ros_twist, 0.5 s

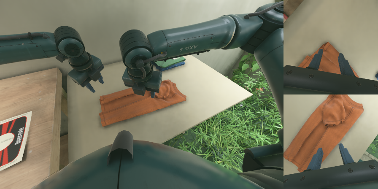R 383 -66 123, 26 -18 -95, -45 -89 4, 46. L 478 136 104, 23 -1 -97, 74 -64 19, 44. Base. Head -8 48. Camera 107 -11 429, 66 -9 -74, -14 -99 0

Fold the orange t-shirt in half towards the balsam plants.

right_twist: {linear: {x: -0.037, y: 0.141, z: -0.018}, angular: {x: -0.14, y: -0.23, z: 0.64}}
right_gripper: {position: 0.046}
left_twist: {linear: {x: 0.004, y: 0.001, z: -0.024}, angular: {x: 0.07, y: -0.08, z: -0.57}}
left_gripper: {position: 0.047}
cmd_vel: {linear: {x: 0.000, y: 0.000}, angular: {z: 0.000}}
head: {pan: 0.00, tilt: 0.00}
